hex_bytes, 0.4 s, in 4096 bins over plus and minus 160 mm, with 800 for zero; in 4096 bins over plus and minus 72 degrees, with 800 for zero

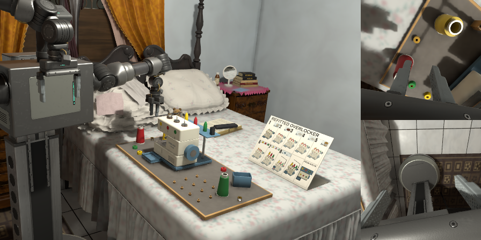R -379 306 1137, 0 100 0, -69 0 -72, 110. L -122 648 2112, 0 100 -1, 81 0 -58, 33. Base. Camera 1529, 2 30 95, 100 -7 0

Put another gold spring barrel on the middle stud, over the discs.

80080080080080080000085F75DC597FB7FF80FB41800800800
